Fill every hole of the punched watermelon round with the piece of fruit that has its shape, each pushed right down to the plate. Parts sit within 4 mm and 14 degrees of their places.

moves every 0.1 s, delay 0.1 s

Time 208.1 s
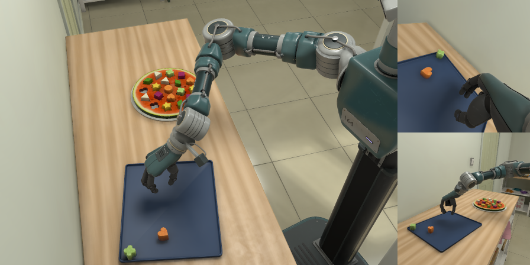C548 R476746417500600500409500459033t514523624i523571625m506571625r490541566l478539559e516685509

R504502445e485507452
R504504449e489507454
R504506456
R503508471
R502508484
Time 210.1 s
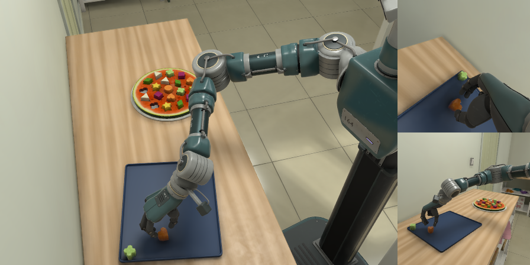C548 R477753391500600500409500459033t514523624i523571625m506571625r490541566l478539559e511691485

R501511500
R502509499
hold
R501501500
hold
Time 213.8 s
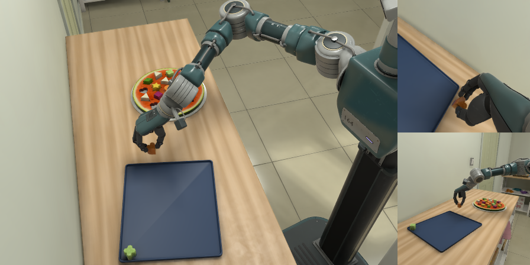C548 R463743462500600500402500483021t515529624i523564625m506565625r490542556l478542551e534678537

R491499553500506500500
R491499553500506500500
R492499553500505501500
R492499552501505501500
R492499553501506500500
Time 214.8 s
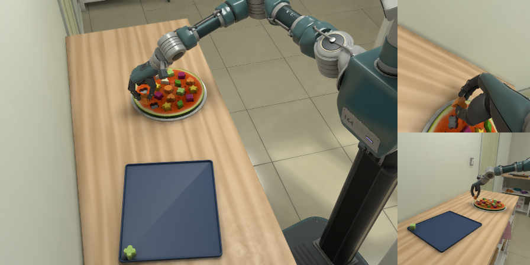C548 R452744519500600500400500504021t515529624i523564625m507565625r490542556l478542551e551671550

R493505546500504500500t501510498
R494507538501503500500
R496509525501502500500
R499509513
R501506505
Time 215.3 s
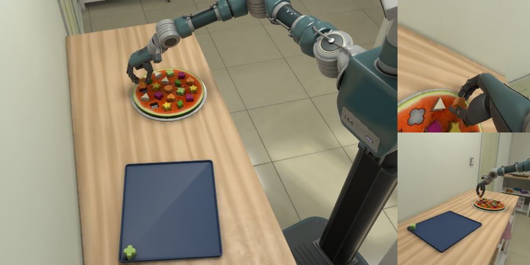C548 R448748539500600500400500509020t515529624i524564625m507565625r490543556l478542551e550671550

hold
hold
hold
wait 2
R501498498
hold
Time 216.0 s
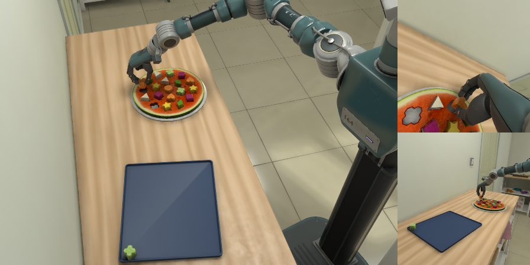C548 R448749540500600500400500509020t515529624i524564625m507565625r490543556l478542551e550671550

hold
hold
R503502499
R504505499500501500500
R503509500
R502510499
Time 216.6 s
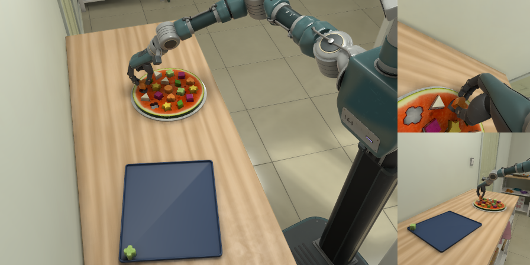C548 R448751540500600500401500510020t515529624i524564625m507565625r490543556l478542551e550672550

R502510499t502510497m499494498
R502510499
R501509499
R501509499
R502510499
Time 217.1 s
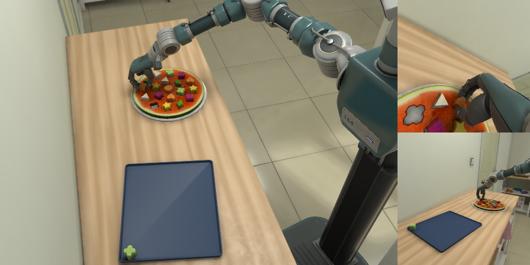C548 R448756540500600500401500510020t516529624i524564625m506564625r490543556l478542551e548673549

R502511498
R502508498
hold
hold
R502503499t501508499i499497500m500497499
R502501499t500503500i500499500m500499500
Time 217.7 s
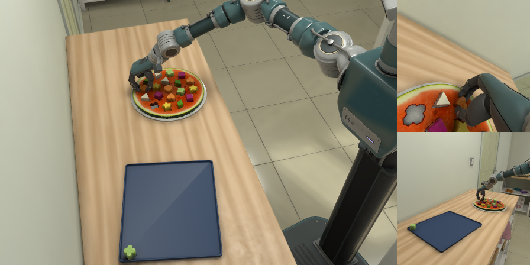C548 R448758540500600500401500510020t516529624i524564625m506564624r490543556l478542551e548674548

R502500498t500499500i500501500m500501500
R502500498t500499500m500501500
Rt500498500i500502500m500502500
R502498499t500498500i500503500m500502500
R503492499t500497500m500503500
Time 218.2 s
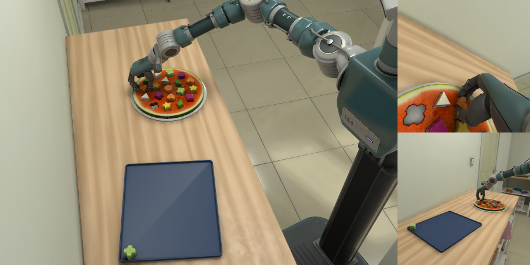C548 R448758540500600500401500510025t515526624i524566625m506566625r490543556l478542551e548674548

R502485497
R503477487500499501500t500499500i500501500m500502500r500499501l500499501
R503474475500498500500t500499500i500502500m500502500r500499502
R503479460500495500500r500498506l500499504
R503487449500492500500i500502500r500499505l500499504
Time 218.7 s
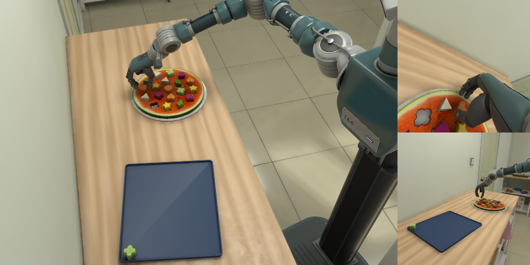C548 R449748530500600500400500507030t515524624i524569625m506570625r490541558l478541552e550671550

R504494443500491500500l501499506
R503497442500491500500r500500502l501499504
R503498442500490500500r500500502l501499504
R503499443500490500500r500500502l500500502
R504499443500490500500r500500502
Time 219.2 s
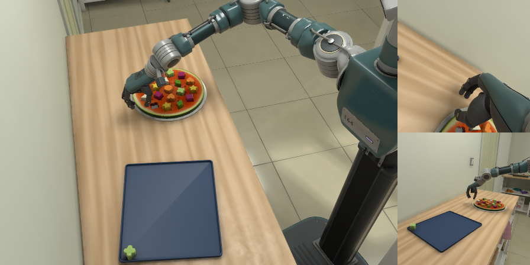C548 R450746500500600501401500489031t515524624i524570625m506570625r490541563l479539559e544675545

R504499443500490500500r500500502l500500501
R503499443499491500500r500500502e480508483
R503500443499491500500
R503499443500490500500
R504500443500490500500
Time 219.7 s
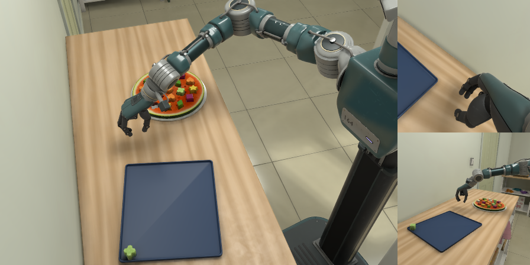C548 R451746470500600500404500472031t515524624i524570625m506570625r490541566l478539560e533680536

R504499443500490501500
R504499444500491500500
R503499443500491500500e478508468
R503499443500490500500e480506468
R503499443499490501500e481507466
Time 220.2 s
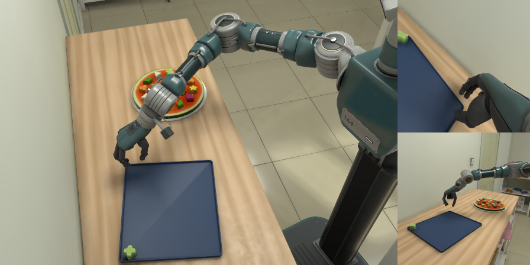C548 R453746439500600500411500455031t515524624i524570625m506570625r490541566l478539560e521685520

R504500444499491500500e482507463
R504499444500491500500
R504499443500490501500
R503499443500490501500
R503500443500491500500
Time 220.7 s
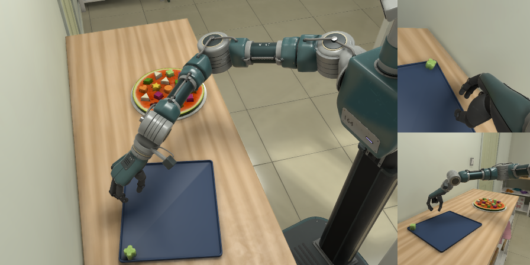C548 R454746409499600500420499440031t515524624i524570625m506570625r490541566l478539560e513689498

R504500443499491500500
R504502444499491500500e494502452
R503504450500492501500
R503505456500494501500
R503508470
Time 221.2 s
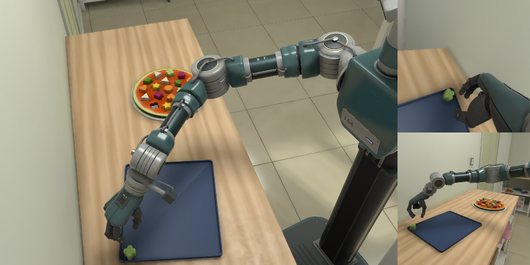C548 R455748381499600500430500429031t515524624i524570625m506570625r490541566l478539560e510690474

R502509483
R502506494
hold
hold
R502499500500499500500
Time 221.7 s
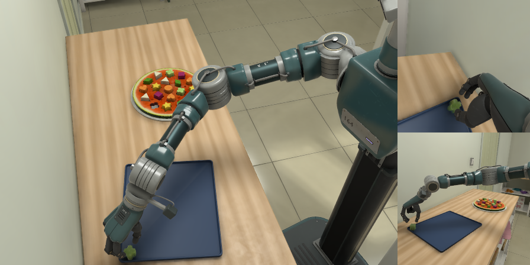C548 R455750377499600499430499428031t515524624i524570625m506570625r490541566l478539560e511692469

hold
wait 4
R502500500
hold
hold
hold
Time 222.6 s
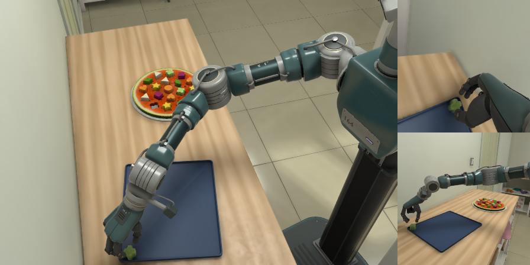C548 R456751377499600500431499428031t515524624i524570625m506570625r490541566l478539560e511692469

R501503500
R501507501
R501511500
R501512500
R502511500
R502509500500501501500
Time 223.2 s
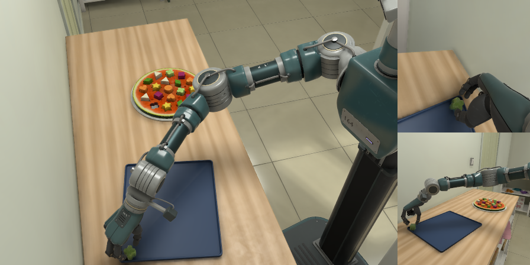C548 R455756377499600500431499428031t515524624i524570625m506570625r490541566l478539560e512695468

hold
hold
hold
Rt500505500i500497500m501496500
hold
hold
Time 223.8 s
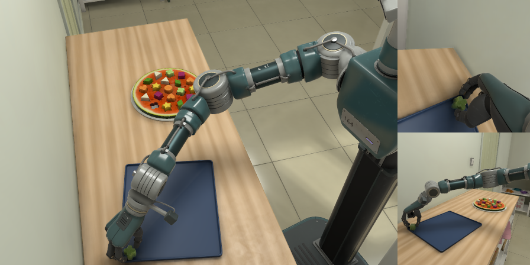C548 R455757377499600499430499428028t515526624i524569625m506568625r490541566l478539560e512695468

Rt500504500i500497500m500496500
Rt500499500i500497500m500501500
Ri500497500
Rt500502499i500501500m500499500
Rt500508499i499500500m500497500r500500499l501500499
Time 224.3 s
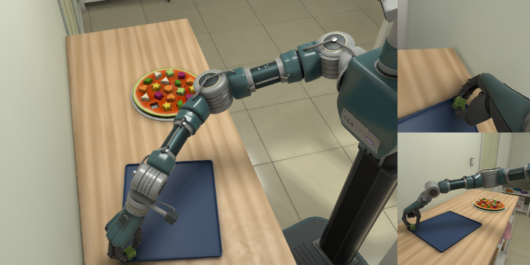C548 R455757377499600499430499428025t515526624i524565625m507567625r490541566l478539560e512695468

Rt501512498i499498500m499494499r500500497l501500497
Rt501512497i499495499m499494498
Rr500500497
Ri500493498m500493498r500500497l501500497
hold
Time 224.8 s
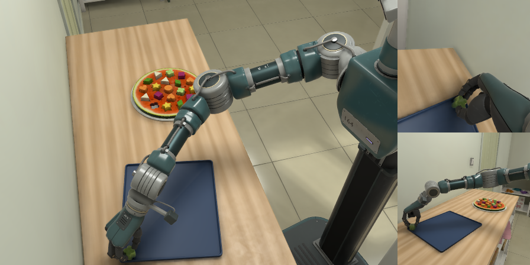C548 R455757377499600499430499428020t516531624i523566625m506566625r490541563l479539557e512695468

Rr500500497
R502496500i499495499r500501497l500500498
R502490500
R501480503
R502470508r500501498l500501498e495485511
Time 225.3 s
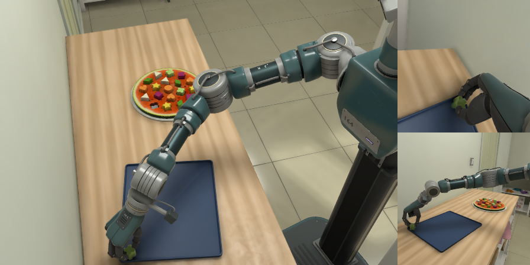C548 R455755377499600499430499428020t516530624i524565625m506565625r490541558l479539553e511694470

R503469521500501500500e495485524
R503477538500502500500e497488539
R503487551500504499500t500510498r499501499l500501499
R503493555500505499500
R504496554500505500500
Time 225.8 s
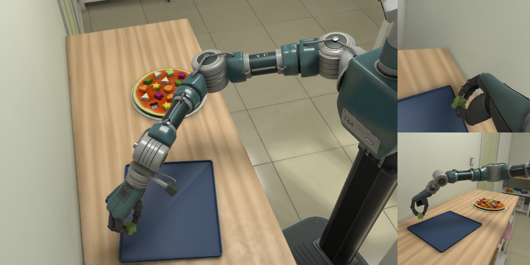C548 R456743395499600499427499431020t515530624i524565625m506565625r490542556l478541551e511688491

R504498554500505500500
R504499554501504500500
R504500554501504500500e515493542
R504500554500505500500e518492542
R504499555500505499500e520492540
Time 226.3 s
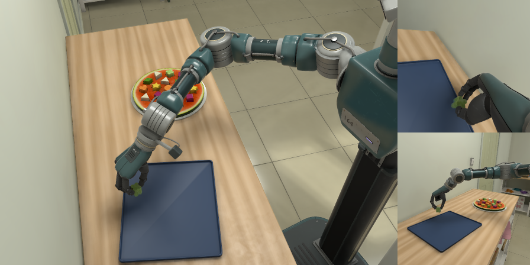C548 R457743425498600499422498438020t515530624i524565625m506565625r490543556l478541551e519685515

R504499555500505499500e521491537
R503499554500505500500
R504500554501505500500
R504499554501505500500
R503499555500505500500
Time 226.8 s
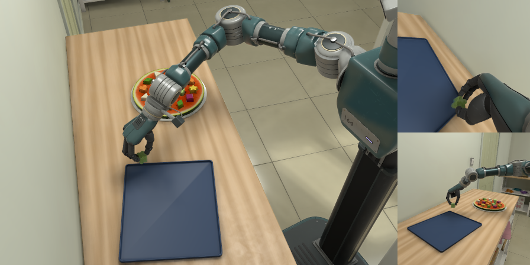C548 R458743451499600499417499445020t515530624i524565625m506565625r490543556l478541551e529681531

R504499554500504500500
R504499554500505500500
R504499554500505500500
R503499555500505500500
R503500555500505499500
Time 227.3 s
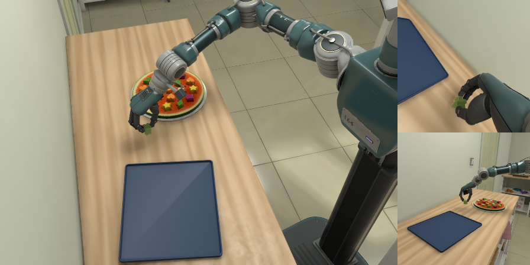C548 R459743484499600499412499453020t515530624i524565625m506565625r490543556l478541551e546673547

R503501554500505500500
R504502553501505500500
R504503550501504500500
R504506545500503500500
R502509534500502500500
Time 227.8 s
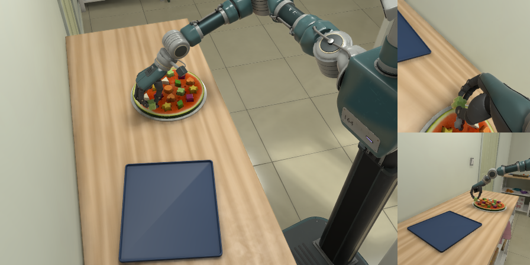C548 R460745512499600500408499461020t515530624i524565625m506565625r490543556l478541551e555668553

R502511520
R502508508
R501503502
R502500499
hold
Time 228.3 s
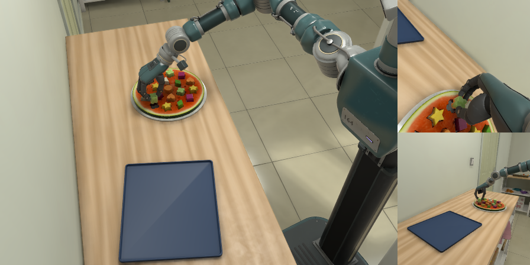C548 R460749521500600500407500462020t515530624i524565625m506565625r490543556l478541551e556668553

hold
hold
R501499499
R501499498
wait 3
R502502499500498501500
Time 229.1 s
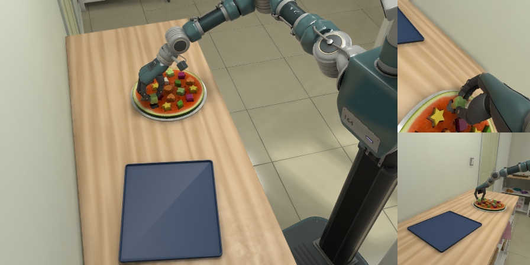C548 R460749520500600500407500462020t515530624i524565625m506565625r490543556l478541551e555668553

R502505499500496501500
R502508499
R501509499500499500500
R502510499
R502510499
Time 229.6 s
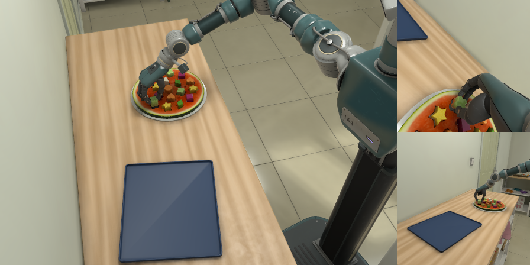C548 R460754520499600500409499459020t515530624i524565625m506565625r490543556l478541551e554669552

R502509499
R501508499
R501509498
R501508498
R501505499
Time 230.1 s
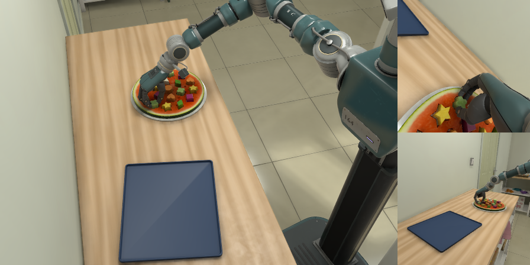C548 R460758520499600500409499459019t515530624i524564625m506564625r490543556l478541551e552670551

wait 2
R502503499t500508498i500497499m500496499l500501500
R502502499t500503500i500499500m500499500l500501500
R502501499t500499500i500501500m500501500l500499500
R502500499t500499500i500502500l500499500
R502499499t500498500i500502500m500502500
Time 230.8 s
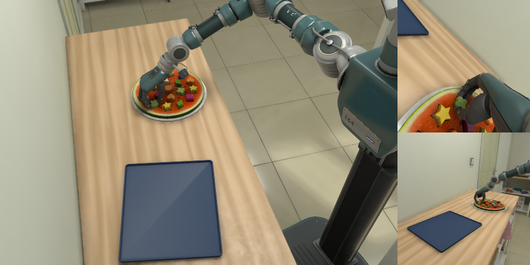C548 R460758520499600500409499459022t515528625i524565625m506565625r490543556l478541551e552670551

R502498499t500498500i500503500m500503500
R502492499t500494500i500506500m500506500r500499501l501500501
R502484500t500488499i500511500m500511500r500499504l501498503
R504472504t500490499i500509500m500509500l501499505
R506464509t500494500r500499507
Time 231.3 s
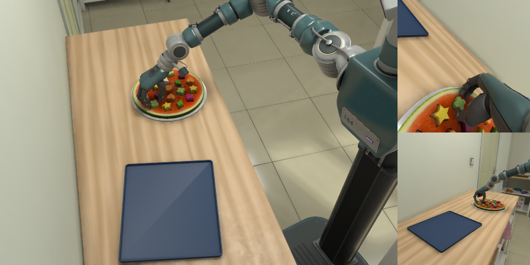C548 R460754521499600500409499459039t515520624i524574625m506574625r490542558l478540553e555668552

R510462522l501500502e521492510
R515465534r500499504l500500502
R518470542499499500500r500500502
R519476545r500500502l500500502
R517481543
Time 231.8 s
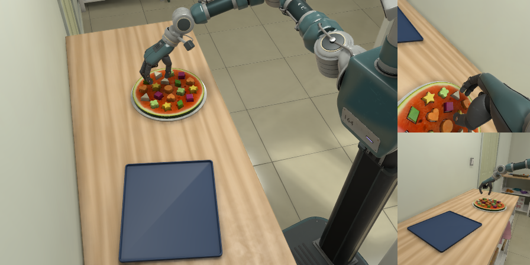C548 R466736537499600500409499458046t515516625i524577625m506577625r490541565l478539557e568663557

R515485538l501500502
R511490527
R508494517
R504497508
hold
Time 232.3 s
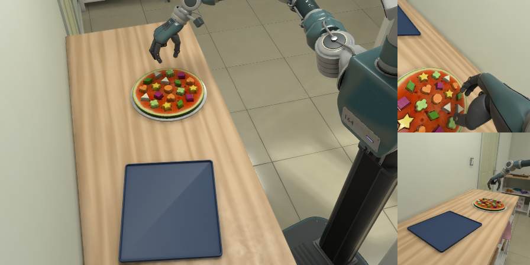C548 R472730553499600500409499458046t515516625i524577625m506577625r490541566l479539559e574662559

hold
hold
hold
hold
hold
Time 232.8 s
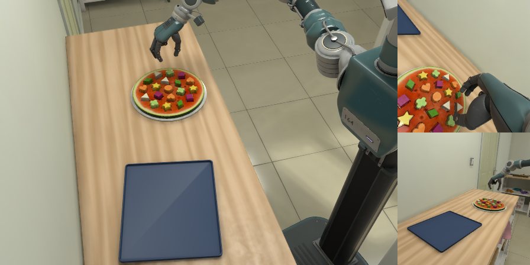C548 R472730553499600500409499458046t515516625i524577625m506577625r490541566l479539559e573662559

hold
hold
hold
hold
hold
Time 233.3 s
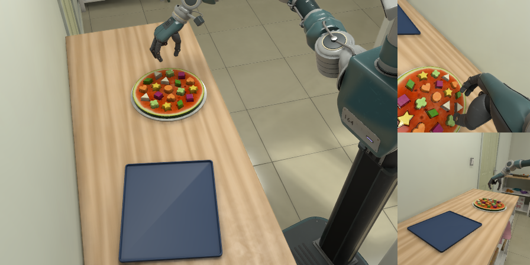C548 R472730553499600500409499458046t515516625i524577625m506577625r490541566l479539559e573662559

done
